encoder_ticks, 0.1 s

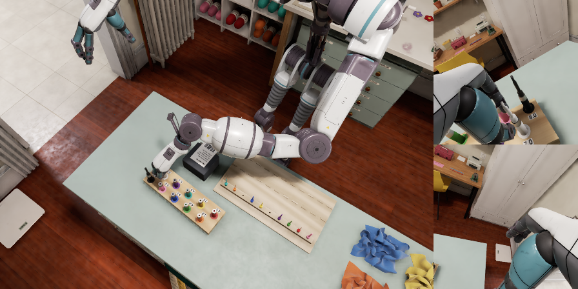R joints 95 46 -49 97 57 -104 47, 750 -292 586, 0 0 -100, 98 -20 -1, 119, tips 21 -13 152, 30 130 154, 6 130 155. L joints 61 14 -59 83 15 -74 64, 804 -81 119, 8 -12 -99, -99 -11 -7, 11, tips 21 -36 153, 23 -81 155, 8 -54 92. Torso joints 550. Base. Camera 1027 415 1242, -35 -33 -87, -70 72 1
3129,2569,1486,3149,2698,867,2577,119,21,-13,152,30,130,154,6,130,155,2738,2203,1378,2994,2221,1201,2777,11,21,-36,153,23,-81,155,8,-54,92,550,0,0,2048

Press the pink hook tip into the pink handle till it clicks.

3129,2569,1485,3150,2697,866,2578,119,21,-13,152,30,130,154,6,130,155,2731,2255,1399,3055,2247,1182,2762,12,21,-36,153,23,-81,155,8,-54,93,550,0,0,2048
